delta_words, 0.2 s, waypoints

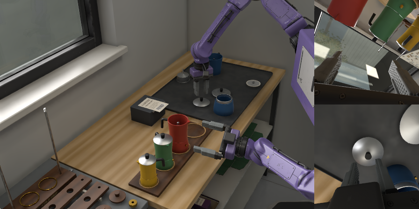R 164 866 1506, 1 100 -1, 95 0 30, 36. L 117 776 1039, -93 -9 35, -36 40 -85, 94. Camera 940, -2 52 85, 100 5 0

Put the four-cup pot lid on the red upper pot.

R right 3 down 6 away 7 tipaway 0 L up 14 near 18 tipnear 20 ccw 1 tipleft 11
